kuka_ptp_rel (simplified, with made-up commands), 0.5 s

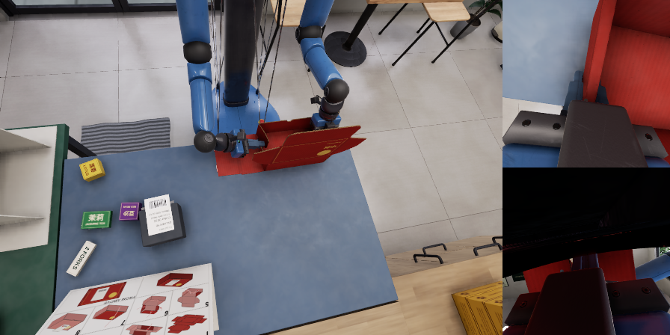R joints 4 9 76 66 -91 84, 484 -37 28, 0 92 -40, -100 0 0, 0. L joints -2 -2 110 -1 -87 2, 495 202 25, 35 0 -94, 0 -100 0, 13. Torso joints 692. Base. Camera 821 -233 843, -29 17 -94, 19 98 11

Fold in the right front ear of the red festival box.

R: PTP_REL {A1 -5.59, A2 -5.45, A3 6.77, A4 0.31, A5 4.56, A6 3.49}
L: PTP_REL {A1 -0.01, A2 0.11, A3 -0.19, A4 0.00, A5 0.03, A6 0.00}
L: GRIP(3.4)
